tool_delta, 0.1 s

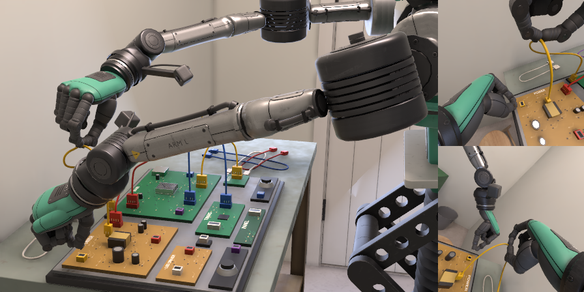R -219 323 932, -34 87 -35, -37 -46 -80, 0, tips 19 40 107, 22 52 109, 6 45 63, -10 43 56, -22 42 51. L -216 445 860, 6 93 37, 98 1 -18, 0, tips 15 -39 124, 17 -51 125, 6 -44 68, -10 -41 61, -21 -40 55. Base. Camera 514, 0 32 95, 100 0 0

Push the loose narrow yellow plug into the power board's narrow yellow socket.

R496500499t499508495i499492494m500500500r500500500l501499500 L501501499500500500503t500511501i499487502m500500503r500500502l500500502 B500500500
